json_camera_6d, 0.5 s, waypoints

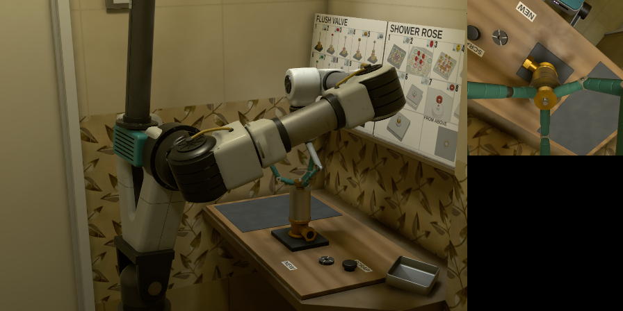R 175 98 1746, 2 96 28, -48 -24 85, 26, tips 0 -19 166, 17 10 167, -17 10 167. Camera 727, -2 -96 -27
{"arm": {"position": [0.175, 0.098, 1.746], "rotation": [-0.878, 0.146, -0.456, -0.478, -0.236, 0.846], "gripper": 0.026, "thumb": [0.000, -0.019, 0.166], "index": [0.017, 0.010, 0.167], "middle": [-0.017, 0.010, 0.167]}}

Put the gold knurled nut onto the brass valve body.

{"arm": {"position": [0.175, 0.099, 1.745], "rotation": [-0.879, 0.145, -0.453, -0.476, -0.236, 0.847], "gripper": 0.033, "thumb": [0.000, -0.023, 0.166], "index": [0.020, 0.012, 0.167], "middle": [-0.020, 0.012, 0.167]}}
